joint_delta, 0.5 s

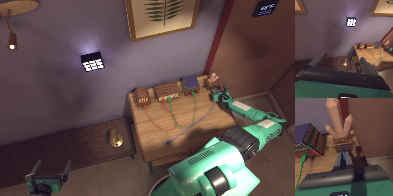R joints -17 52 -13 70 -38 -12 -73, 440 -697 874, 72 -34 -60, -43 -90 -2, 11. L joints -1 70 27 129 -87 64 -9, 501 365 1445, 68 -52 -53, -64 -76 -8, 110. Torso joints 928. Base. Camera 91 154 2381, 37 -26 -89, -64 -77 -5

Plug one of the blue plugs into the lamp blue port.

R509497495492500501499489 L500500499500500500500500 B500500500
